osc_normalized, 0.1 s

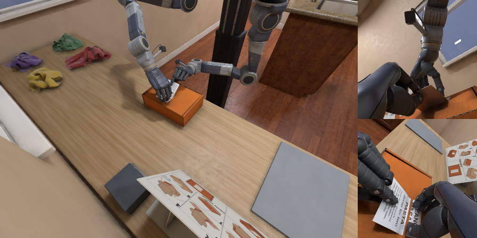R 507 -24 95, 0 0 -100, 15 99 0, 31, tips 15 23 124, 21 69 125, 4 69 125, -13 71 122, -28 72 109. L 439 -27 116, 93 5 -37, -36 -15 -92, 0, tips 15 -43 122, 17 -51 126, 6 -45 62, -10 -43 56, -22 -41 51. Base. Camera 907 396 638, -47 -39 -79, -61 79 -2

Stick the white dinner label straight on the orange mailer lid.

[0.000, 0.000, 0.000, 0.000, 0.000, 0.000, 0.35, 0.000, 0.000, 0.000, 0.000, 0.000, 0.000, 0.000, 0.000, 0.000, 0.000, 0.000, 0.000, 0.000, 0.000, 0.000, 0.006, 0.002, 0.007, 0.000, 0.000, 0.000, 1.00, -0.006, 0.058, 0.019, -0.012, -0.087, 0.031, 0.000, 0.000, 0.000, 0.000, 0.000, 0.000, 0.000, 0.000, 0.000, 0.000, 0.000, 0.000]
